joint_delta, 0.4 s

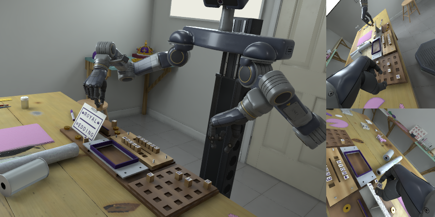R joints 55 67 -64 97 74 -80 3, 516 -201 170, -7 11 -99, 86 51 -1, 5, tips 15 33 124, 15 62 126, 7 44 65, -10 42 58, -22 42 52. L joints 74 68 -58 91 100 -102 -55, 416 330 184, 0 0 -100, -31 95 0, 13, tips 15 -27 124, 15 -67 126, 7 -44 74, -10 -40 66, -21 -39 59. Torso joints 487. Base. Camera 1062 742 530, -66 -69 -32, -74 66 10

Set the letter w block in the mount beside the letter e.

R400531521356733367049495t500507499i501494498m500500500r500500500l501499500 L501500500500500500500499t500500500i500500500m500500500r500500500l500500500 B500500500
